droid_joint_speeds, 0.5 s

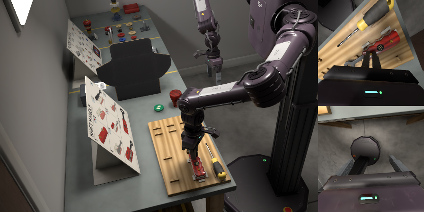R joints -66 147 7 134 -11 -18 146, 253 -208 933, 0 18 -98, 17 -97 -17, 110. L joints 81 54 -114 97 -60 -9 -82, 442 282 917, 1 0 -100, 56 83 0, 7. Torso joints 880. Base. Camera 553 1126 1851, 0 -79 -62, -99 8 -10

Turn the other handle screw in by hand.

[-0.01, 0.00, 0.00, 0.00, 0.00, 0.00, 0.00, 0.00, 0.24, -0.09, -0.35, 0.03, 0.16, 0.11, -1.96, 1.00, 0.002, 0.000, 0.000, 0.000]
